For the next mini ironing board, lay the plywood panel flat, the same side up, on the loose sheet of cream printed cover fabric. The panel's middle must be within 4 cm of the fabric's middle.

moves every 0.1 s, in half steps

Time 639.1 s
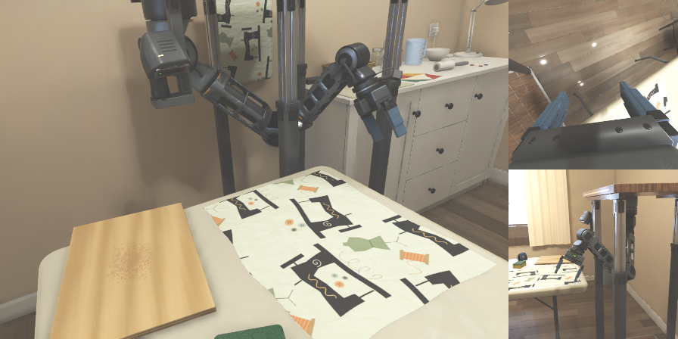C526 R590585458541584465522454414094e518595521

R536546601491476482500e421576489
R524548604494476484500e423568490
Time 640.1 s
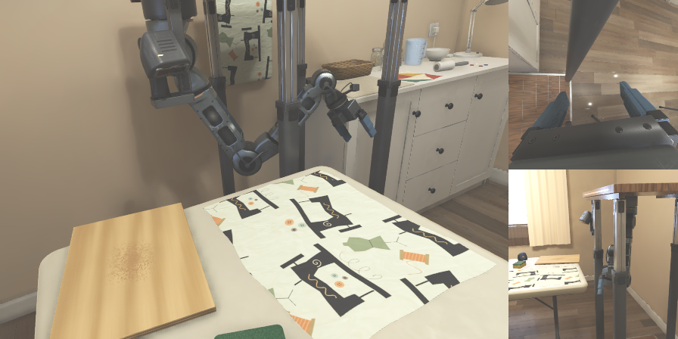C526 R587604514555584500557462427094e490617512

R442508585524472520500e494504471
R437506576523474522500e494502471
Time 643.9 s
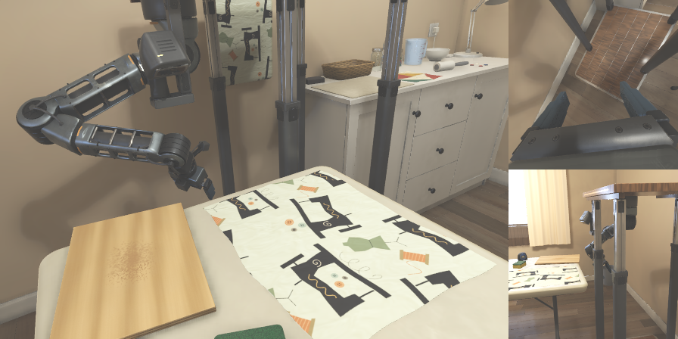C526 R449626474506584554590519461094e362558460

R431456421484500501500
R431452421481500502500e463418531
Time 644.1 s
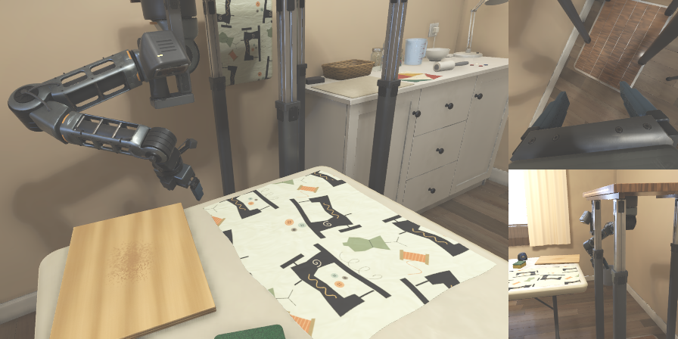C526 R442621466506587549590517460094e357550463

R433448422479500503500e469420532
R432446424476500504500e471420537
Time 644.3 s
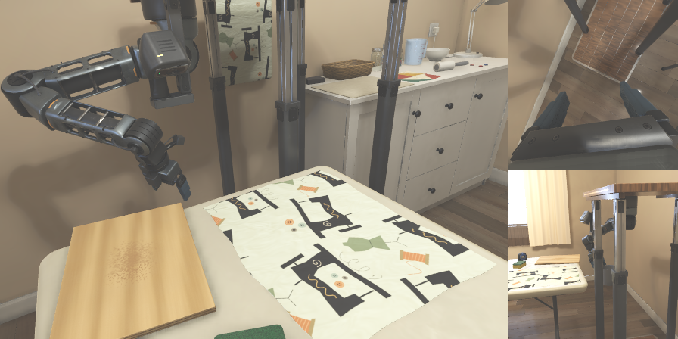C526 R435616457505591542590514458094e353541467

R436442425473498505500
R439438424468498507500
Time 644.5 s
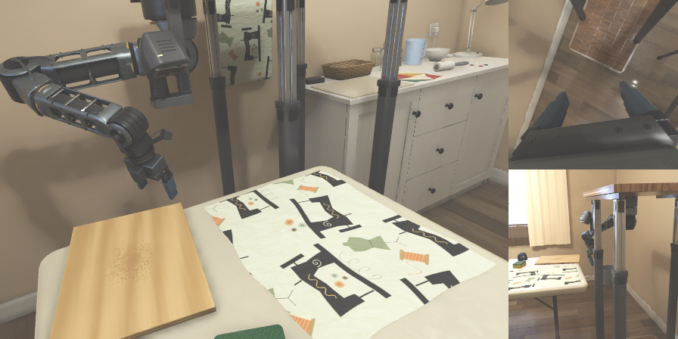C526 R428610449503595532590511458094e351533471

R445434425465500508500
R450432423463500509500
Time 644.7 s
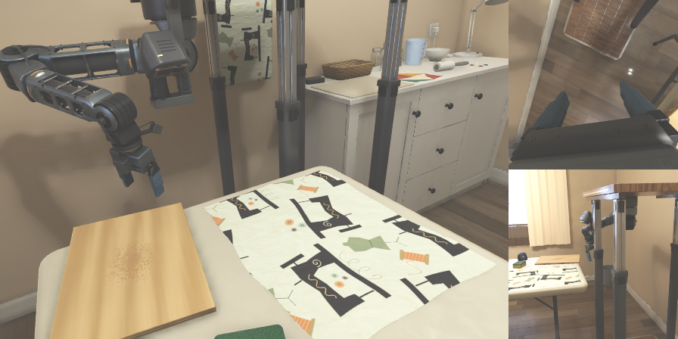C526 R422603441500598520589509456094e349526476

R461432419462498511500
R473436416462498511500e499450511
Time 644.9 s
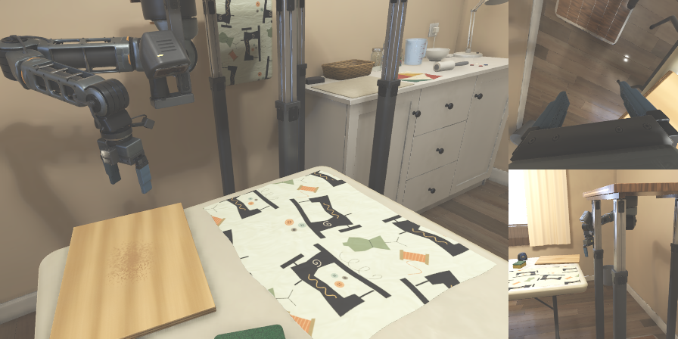C526 R418596432496600506590506456094e348520479

R491444407462500511500e510460485
R507454397464500510500e516474461
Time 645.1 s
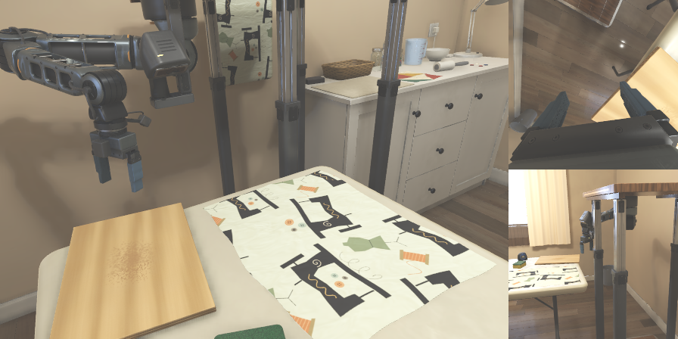C526 R417590422493599492589503455094e348516478

R526468390469498510500e527490433
R539484390473498509500e535502417
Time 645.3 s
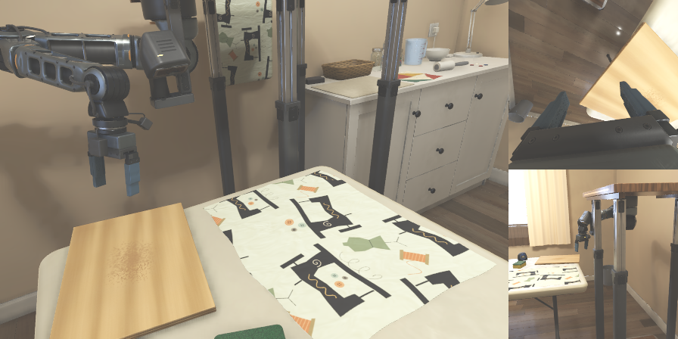C526 R420588410489598482590502456094e351514471

R549498393479500508500e544510408
R553506397481500507500e551514407
